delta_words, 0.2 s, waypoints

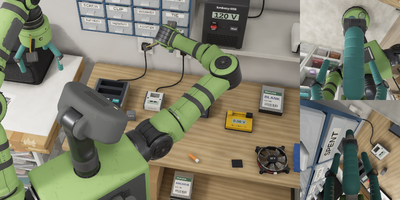R 68 1160 1298, 15 71 69, 77 35 -53, 56. L -313 848 866, 0 100 0, 83 0 55, 102. Camera 1529, -2 76 65, 100 2 0

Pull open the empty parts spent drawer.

R down 1 tipaway 0 close 40 L right 0
